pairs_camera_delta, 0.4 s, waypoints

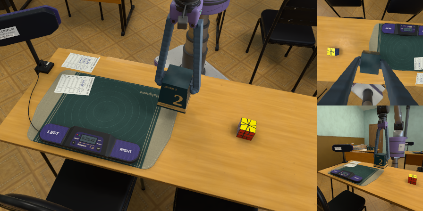R 66 -82 914, -2 60 80, -95 -26 17, 94. Camera 846, 1 -61 -80

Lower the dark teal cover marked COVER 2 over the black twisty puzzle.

position x=+138 y=+46 z=-31 rotation rx=-0.4 ry=+0.5 rz=-0.5 grip=-3
